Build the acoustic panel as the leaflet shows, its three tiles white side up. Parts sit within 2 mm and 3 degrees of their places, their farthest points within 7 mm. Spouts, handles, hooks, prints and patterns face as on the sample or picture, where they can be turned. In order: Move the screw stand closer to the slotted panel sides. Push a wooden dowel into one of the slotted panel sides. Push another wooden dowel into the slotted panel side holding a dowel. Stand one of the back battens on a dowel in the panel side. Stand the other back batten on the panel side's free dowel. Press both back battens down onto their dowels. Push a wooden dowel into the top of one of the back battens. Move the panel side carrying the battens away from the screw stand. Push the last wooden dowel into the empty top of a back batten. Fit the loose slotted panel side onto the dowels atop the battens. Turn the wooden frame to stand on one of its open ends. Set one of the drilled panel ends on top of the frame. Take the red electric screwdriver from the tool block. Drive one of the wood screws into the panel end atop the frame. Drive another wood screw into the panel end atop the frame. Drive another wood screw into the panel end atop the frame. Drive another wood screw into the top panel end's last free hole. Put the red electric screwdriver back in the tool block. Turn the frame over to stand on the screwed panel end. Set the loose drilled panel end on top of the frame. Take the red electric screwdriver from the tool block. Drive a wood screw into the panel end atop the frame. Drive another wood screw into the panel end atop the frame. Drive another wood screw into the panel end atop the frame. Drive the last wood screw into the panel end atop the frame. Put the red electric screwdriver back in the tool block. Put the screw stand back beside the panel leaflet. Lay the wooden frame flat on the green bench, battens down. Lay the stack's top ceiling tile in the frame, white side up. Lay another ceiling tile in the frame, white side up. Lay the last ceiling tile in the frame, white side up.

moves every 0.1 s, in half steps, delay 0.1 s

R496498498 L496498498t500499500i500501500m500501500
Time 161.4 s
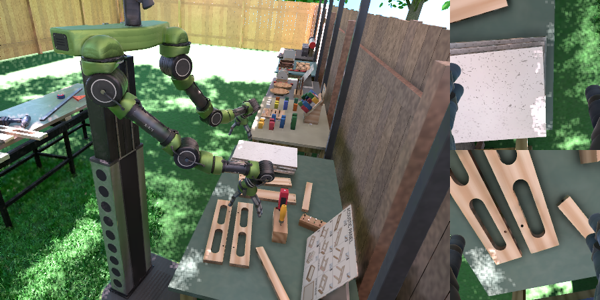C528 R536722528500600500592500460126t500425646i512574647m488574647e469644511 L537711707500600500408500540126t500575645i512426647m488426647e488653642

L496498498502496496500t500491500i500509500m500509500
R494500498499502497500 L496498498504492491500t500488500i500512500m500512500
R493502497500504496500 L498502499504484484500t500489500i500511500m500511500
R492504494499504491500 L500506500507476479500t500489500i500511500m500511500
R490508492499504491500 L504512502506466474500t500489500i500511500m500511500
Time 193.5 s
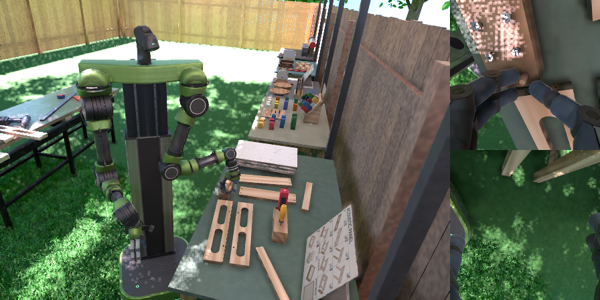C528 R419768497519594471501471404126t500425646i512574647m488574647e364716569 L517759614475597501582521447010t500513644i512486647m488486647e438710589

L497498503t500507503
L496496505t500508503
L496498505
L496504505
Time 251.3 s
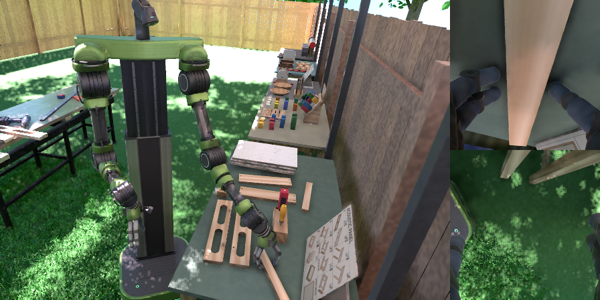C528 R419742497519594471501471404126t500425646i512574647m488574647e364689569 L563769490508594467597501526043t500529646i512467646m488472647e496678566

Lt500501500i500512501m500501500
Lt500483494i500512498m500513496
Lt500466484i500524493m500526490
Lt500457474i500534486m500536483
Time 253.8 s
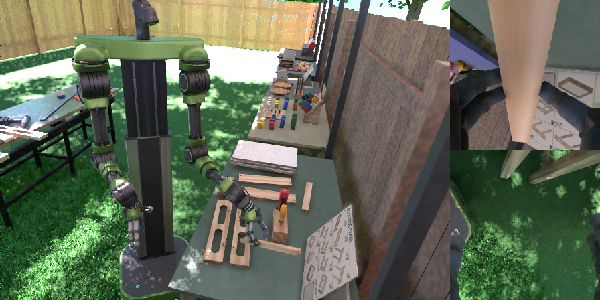C528 R420742497519594471501471404126t500425646i512574647m488574647e364690569 L552739496531558425577531556031t500521643i512472645m488474647e472689599

L470456516452474506500
L469458518453474509500t500463479m500540480
L469458518453476509500
L467458517453476509500
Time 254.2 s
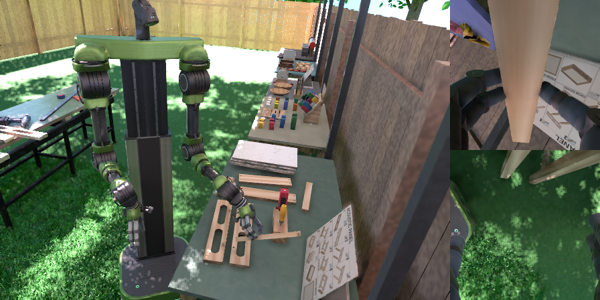C528 R420742497519594471501471404126t500425646i512574647m488574647e364690569 L548733498540540418568547556031t500521643i512473645m488474647e466689606

L470458516453476509500
L470458516452476511500
L470460516454476511500
L468458515453478513500
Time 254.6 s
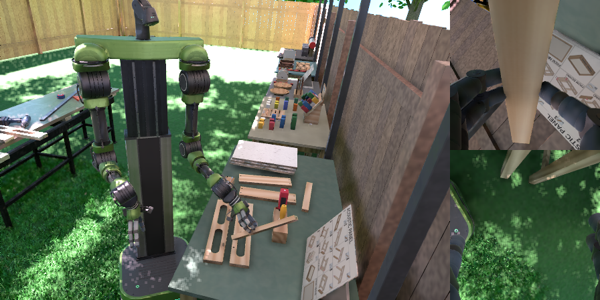C528 R420742497519594471501471404126t500425646i512574647m488574647e364690569 L544726500549522416558564551031t500521643i512473645m488474647e463689612

L468460515453478513500
L468458515452478512500
L468460515453478515500
L471458514453478515500
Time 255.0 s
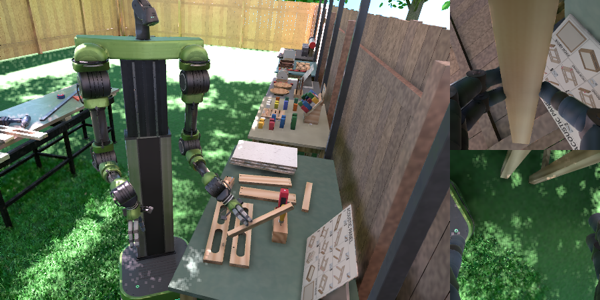C528 R420742497519594471501471404126t500425646i512574647m488574647e364690569 L539720502558505419548579539031t500521643i512473645m488474646e462688618

L471460514453480515500
L471458514453480515500
L471462514455482516500
L478472512467486512500
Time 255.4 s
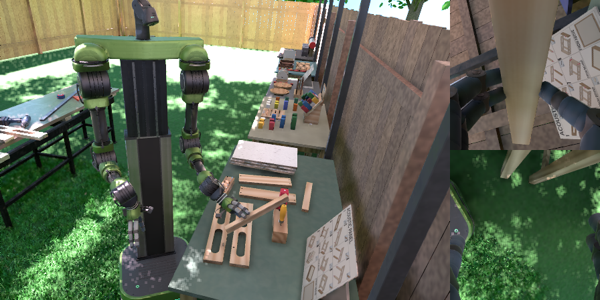C528 R420742497519594471501471404126t500425646i512574647m488574647e364690569 L535714504567492426537590523031t500521643i512473645m488474646e462687621

L486482507
hold
hold
hold
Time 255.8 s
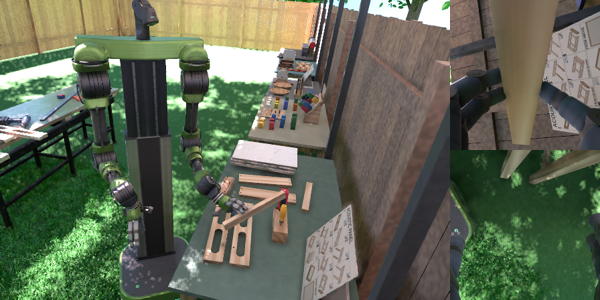C528 R420742497519594471501471404126t500425646i512574647m488574647e364690569 L534712505570488429533593517031t500521643i512473645m488474646e462687623

Lt500463480m500541479
L497496503497500501500
L491486505485494505500
L482476508472488510500
L476466512463484515500
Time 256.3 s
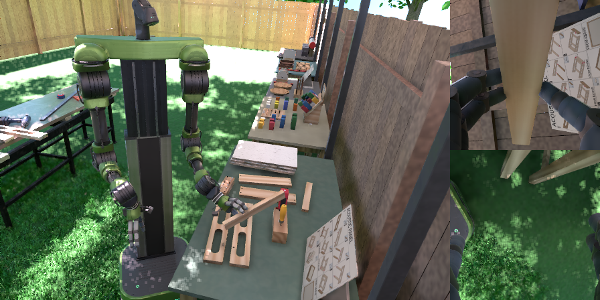C528 R420742497519594471501471404126t500425646i512574647m488574647e364690569 L533710505571486431531594513031t500521644i512473645m488474646e463687623

L471462512457482519500
L471460514455484520500
L471460514455484520500
L471462514454484522500
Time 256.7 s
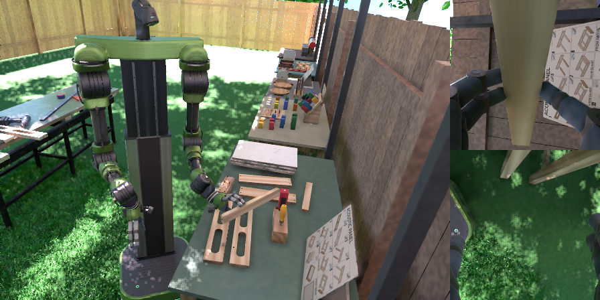C528 R420742497519594471501471404126t500425646i512574647m488574647e364690569 L529705507579479442521598493031t500521644i512473645m488474646e464687625

L471460512454484522500
L471460512454484522500
L472462510454484522500
L472462510455484525500
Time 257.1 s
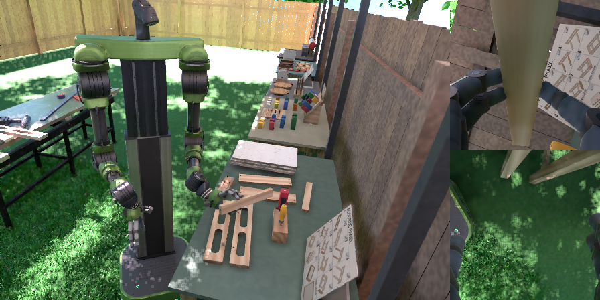C528 R420742497519594471501471404126t500425646i512574647m488574647e364690569 L524698509587477456510595469031t500521644i512473645m488474646e467687625

L472462510455484525500
L473462513455486525500
L474462511455486525500
L476464512457486526500
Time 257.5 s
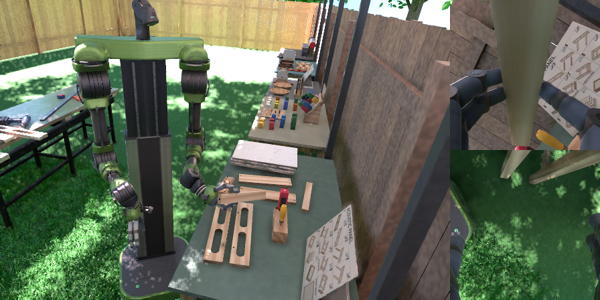C528 R420742497519594471501471404126t500425646i512574647m488574647e364690569 L521693511593480468501585448031t500521644i512473645m488474646e469687625

L476464510456486527500
L476466510456488527500
L476466510456488527500
L476468510458488528500
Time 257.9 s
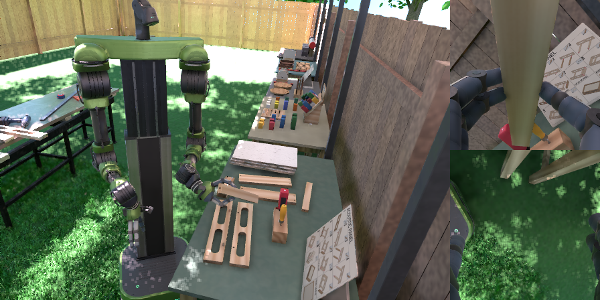C528 R420742497519594471501471404126t500425646i512574647m488574647e364690569 L518689512596487477494573432031t500521644i512473645m488474646e470687623

L478468511457488530500
L481470509457488530500t500464481
L482470508457488530500
L484472508457490530500
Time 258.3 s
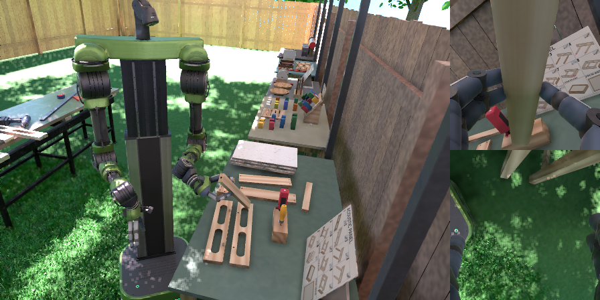C528 R420742497519594471501471404126t500425646i512574647m488574647e364690569 L515684514599498485488555417031t500522644i512473645m488474646e471687622

L484476508459490531500
L486478507459490531500
L488480508458490533500
L489480506458490533500
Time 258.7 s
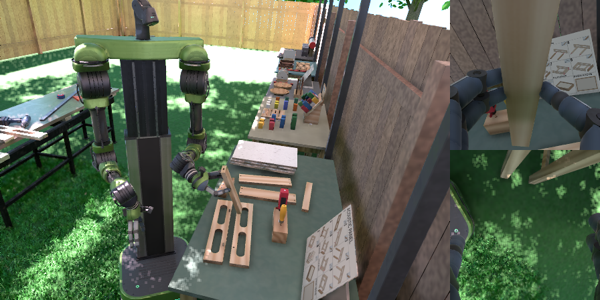C528 R420742497519594471501471404126t500425646i512574647m488574647e364690569 L513681515599512489486533407031t500522644i512473645m488474646e472688621

L491482505460492533500
L494486504463492532500
L496488505466494529500
L497492503470494525500
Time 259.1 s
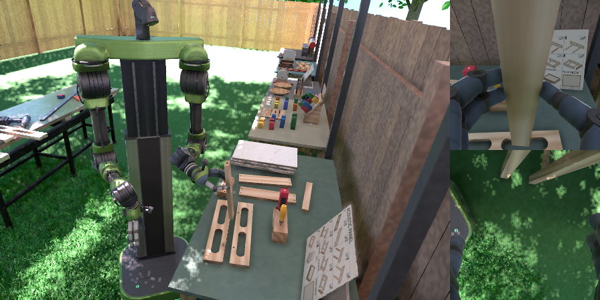C528 R420742497519594471501471404126t500425646i512574647m488574647e364690569 L512680515595528489486509401031t500522644i512473645m488474646e471688620

L497494503477496519500
hold
hold
L499498502497500503500
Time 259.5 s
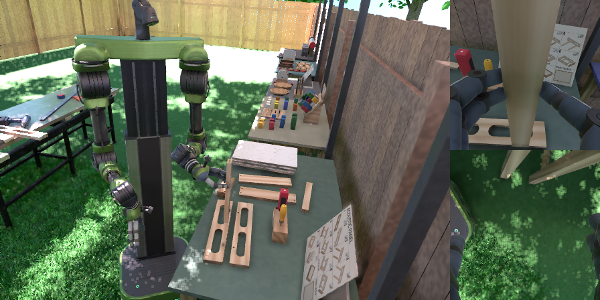C528 R420742497519594471501471404126t500425646i512574647m488574647e364690569 L511679515594533488487501401031t500522644i512473645m488474646e471688621

hold
hold
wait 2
R499506502e500508500 L498506504e500508500
R499520502e500522500 L498520504e500522500
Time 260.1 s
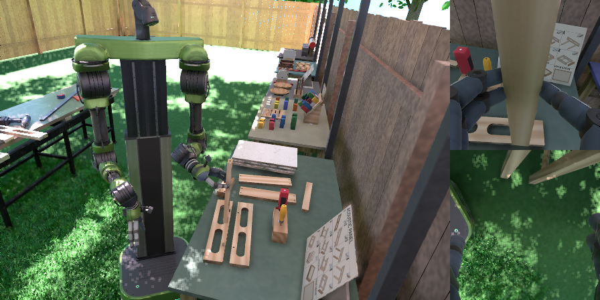C528 R420742497519594471501471404126t500425646i512574647m488574647e364690569 L512679515593534488487500401031t500522644i512473645m488474646e471688621

R499538502e500540500 L498538504e500540500
R499556502e500552500 L499556502e500552500
R499568502e500558500 L499566502e499558502
R499570502e500560500 L499568502e501560503
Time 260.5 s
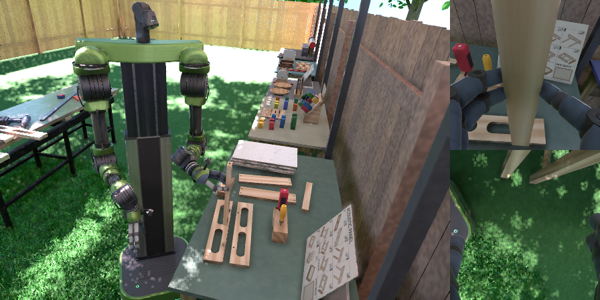C528 R420748497519594471501471404126t500425646i512574647m488574647e364696569 L511685515593534488487500401031t500522644i512473645m488474646e471694621

R499566502e500560500 L499564502e499560502
R499560502e500560500 L498560504e500560500
R499558502e500560500 L498560504e500560500
R499558502e500560500 L498560504t500464482m500541478e500560500
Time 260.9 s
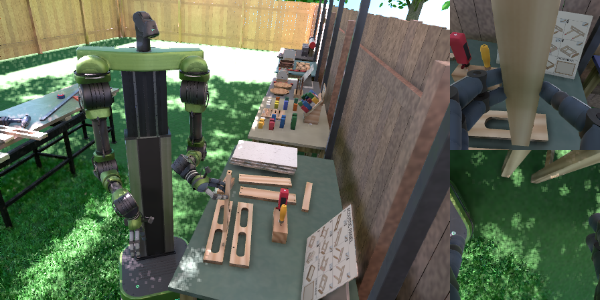C528 R420758497519594471501471404126t500425646i512574647m488574647e364705569 L512695515593534488487500401031t500522644i512473645m488474646e471703622

R499558502e500560500 L499558502e501560498
R499558502e500560500 L499556502e499560497
R499554502e500560500 L499554502e500560496
R499544502e501560498 L499544502t500462480m500539479e499560493
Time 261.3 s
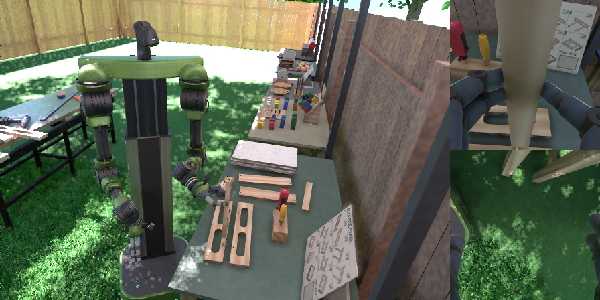C528 R420767497519594471501471404126t500425646i512574647m488574647e364714569 L512705515593534488487500401031t500523644i512474645m488475646e471712622

R499528502e501544498 L499528502e500544494
hold
hold
hold
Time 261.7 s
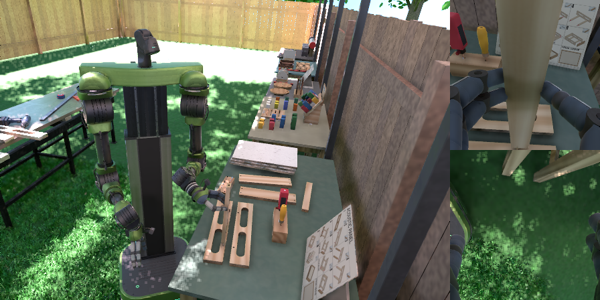C528 R420771497519594471501471404126t500425646i512574647m488574647e364720569 L512709515593534488487500401031t500523644i512474645m488475646e471718621

hold
L497484501501500498500
L496474500503500497500
L492484499505500498500
L492506499506500496500
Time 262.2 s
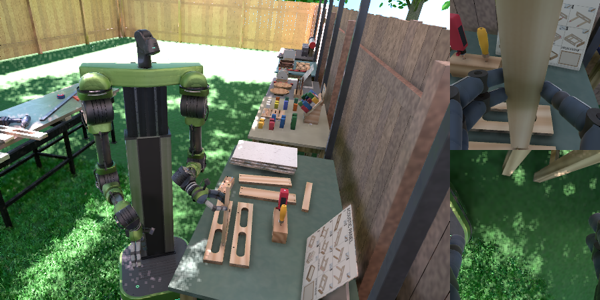C528 R420772497519594471501471404126t500425646i512574647m488574647e364720569 L511707515594533488487501401031t500523644i512474645m488475646e471718620

L494526500
L496534500
L497528501
hold
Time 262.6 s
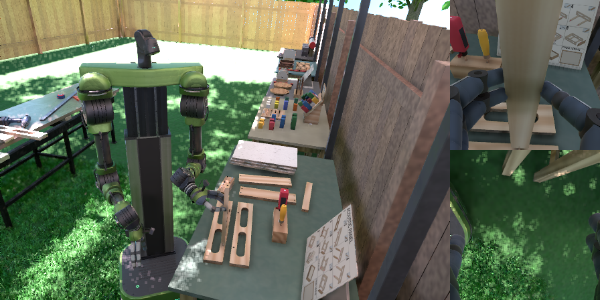C528 R420772497519594471501471404126t500425646i512574647m488574647e364720569 L511710515594532489487503401031t500523644i512474645m488475646e471718620

hold
hold
hold
hold
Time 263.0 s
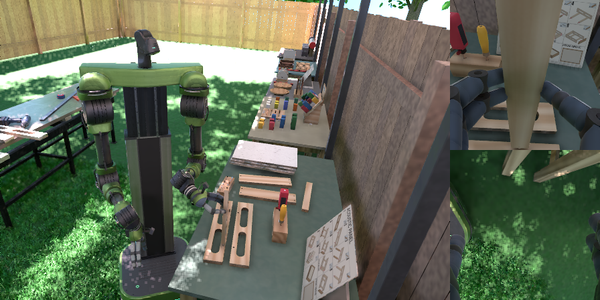C528 R420772497519594471501471404126t500425646i512574647m488574647e364720569 L510712515594532489487504401031t500523644i512474645m488475646e472718621

L501506503500502500500
L501514503500504500500
L501514503
hold
hold
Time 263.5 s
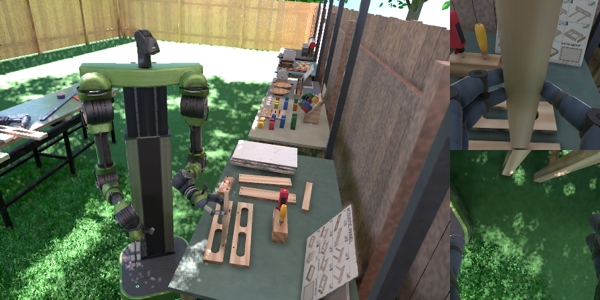C528 R420772497519594471501471404126t500425646i512574647m488574647e364720569 L511714515594532488486504401031t500523644i512474645m488475646e472717622

hold
L499500502
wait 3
L499502502
L497506501500498500500
L497510501
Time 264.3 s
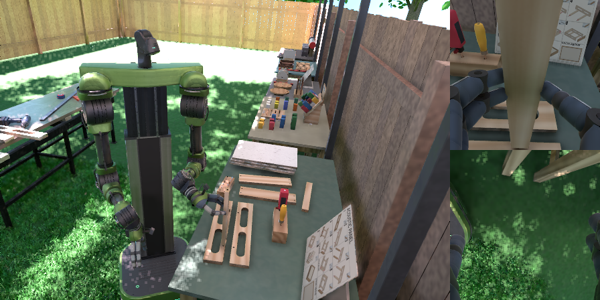C528 R420772497519594471501471404126t500425646i512574647m488574647e364720569 L511714515594532488486504401031t500523644i512474645m488475646e472717622

L497512501
hold
hold
hold
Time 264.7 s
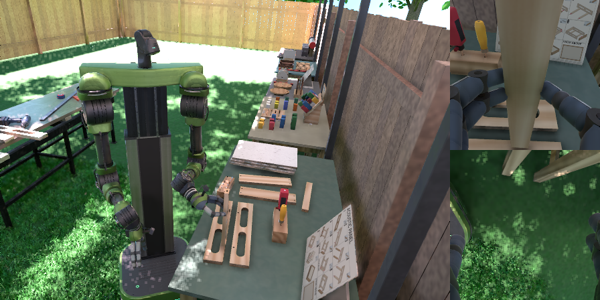C528 R420772497519594471501471404126t500425646i512574647m488574647e364720569 L511716515594532488486504401031t500523644i512474645m488475646e472717622

hold
L499510502
L499520502
L499528502
L499534502500500500500
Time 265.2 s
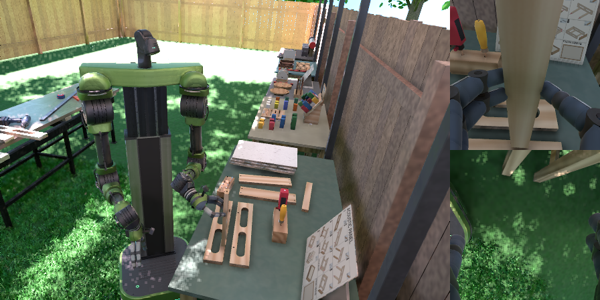C528 R420772497519594471501471404126t500425646i512574647m488574647e364720569 L511717515594532488486504401031t500523644i512474645m488475645e472717622

L499538502
R500500500 L499540502
L499536502t500460475i500530488m500535485
hold
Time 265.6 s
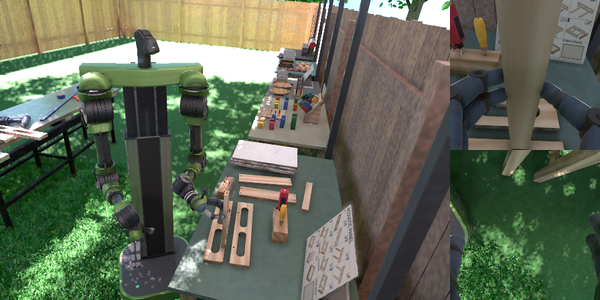C528 R419772497519594471501470404126t500425646i512574647m488574647e364720569 L510721515594531488486504401031t500523644i512474645m488475645e472717623

hold
hold
hold
L501512503501500503500t500478491i500516496m500520495
L501506503t500501500i500501500m500501500
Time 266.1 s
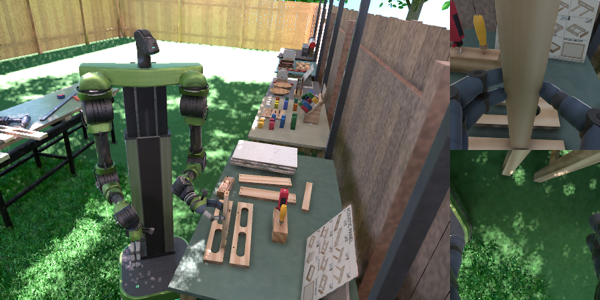C528 R419772497519594471501470404126t500425646i512574647m488574647e364720569 L510721515594531488486504401031t500522644i512473645m488474646e472717623

L499502502500500500500t500502500i500499500m500499500
L499494502t500502500i500498500m500498500
Lt500502500i500497500m500497500
Lt500508500i500493500m500493499
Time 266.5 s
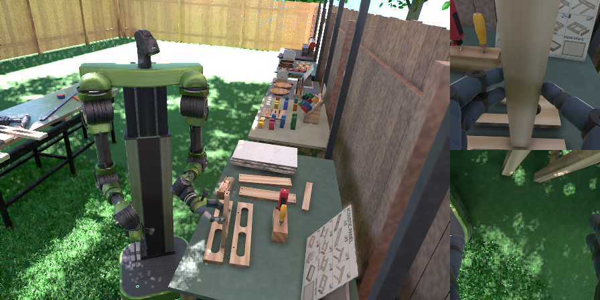C528 R420772497519594471501471404126t500425646i512574647m488574647e364720569 L510722515594531488486504401037t500525644i512471646m488472647e472717623

L499494502t500511501m500493500
Lt500508501i500497501m500496500
hold
hold
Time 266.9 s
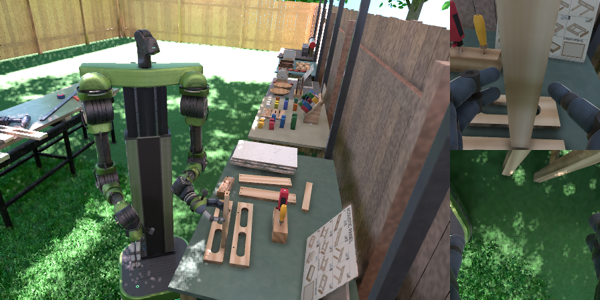C528 R420772497519594471501471404126t500425646i512574647m488574647e364720569 L510721515594531488486504401052t500535645i512465647m488466646e472717623

R495504507 L479492504
R491508511 L456484508
R486514518498500499500 L433474511
R484518524 L422462511500498500500
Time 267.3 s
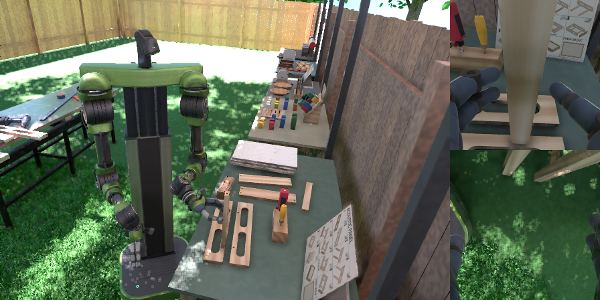C528 R418773498519594471501470404126t500425646i512574647m488574647e363720570 L504719516594531488486504401052t500535645i512466647m488466646e473717622

R480522528 L434434503500488504500
R476528533498502499500 L455402494500478511500
R471532538 L487376488499468517500
R468536541 L517364485497464523500
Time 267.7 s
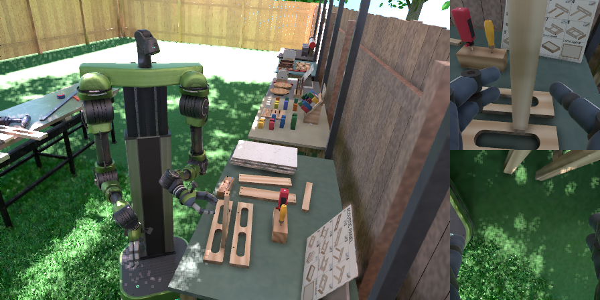C528 R415777502519594470500470405126t500425646i512574647m488574647e360719576 L498707515594534496494503400052t500535645i512466647m488466646e472719611

R467536543499500497500 L547362487496464524500
R466538546 L571368490493466527500
R466538546498500499500 L594380498492470529500
R466538546 L611396505490474530500
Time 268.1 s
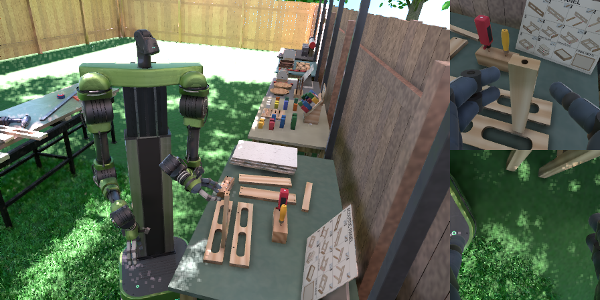C528 R410782509520593470500469405126t500425646i512574647m488574647e356718583 L506688513587547512512501401052t500535645i512466647m488466646e466719588

R466536546 L625416511487480531500
R466534545 L638436518483484532500
R471530540 L645458525481490531500
R472526536 L647478532478494532500
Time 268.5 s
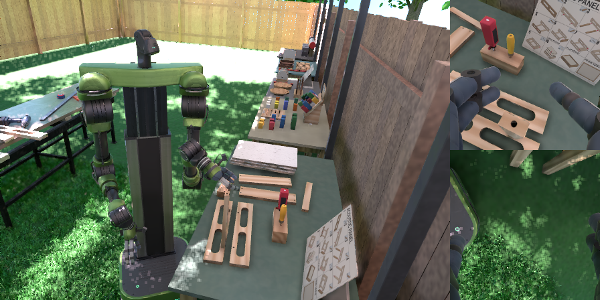C528 R405788515520593469500469405126t500425646i512574647m488574647e352717589 L526677515576563516522497403052t500535645i512466647m488466646e473714571

R476522531502500501500 L637496535476496531500
R480518527 L622508535476496531500
R483514521504498502500 L591510527480496527500
R487510516 L557508519486496523500
